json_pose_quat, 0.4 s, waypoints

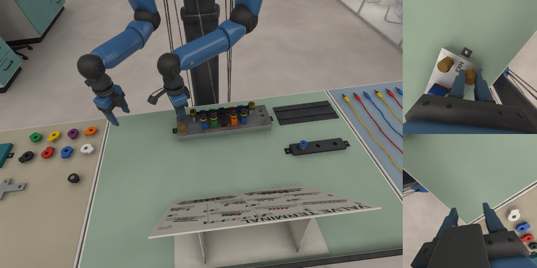R 337 -328 87, 0 0 -100, 92 -40 0, 60. L 326 -95 66, 0 0 -100, -91 -40 0, 24. Base. Camera 870 23 659, -60 -5 -80, 1 100 -7
{"right": {"position": [0.337, -0.328, 0.087], "rotation": [0.000, -0.837, -0.547, 0.003], "gripper": 0.060}, "left": {"position": [0.326, -0.095, 0.066], "rotation": [0.000, 0.838, -0.546, -0.002], "gripper": 0.024}, "base": [0.000, 0.000, 0.000]}

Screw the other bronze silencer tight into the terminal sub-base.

{"right": {"rotation": [0.000, -0.837, -0.548, 0.003]}, "left": {"rotation": [0.001, 0.853, -0.521, -0.002], "gripper": 0.013}}
